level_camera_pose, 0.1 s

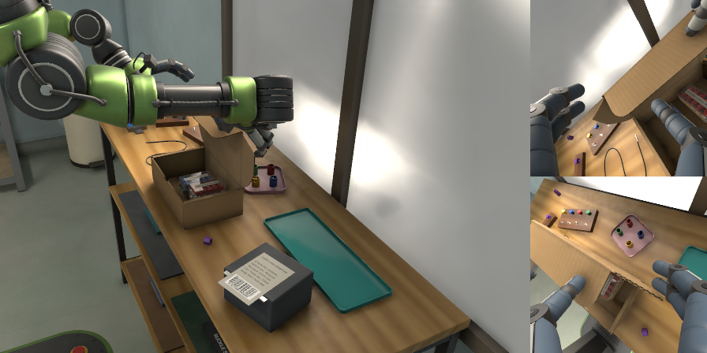R -35 483 970, 2 79 62, 85 31 -42, 81, tips 0 -50 146, 12 48 147, -12 48 147. L -173 446 1100, 82 46 33, -5 64 -76, 81, tips 0 49 146, 12 -49 147, -12 -49 147. Base. Camera 682, 2 51 86, 100 -3 0
R491621493502579562585531458081t500500500i500500500m500500500 L457612525582546533495564424081t500500500i500500500m500500500 B500500500

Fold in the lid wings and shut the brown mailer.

R491621493503579562586530458079t500503500m500501500 L459610529578559520488546412082
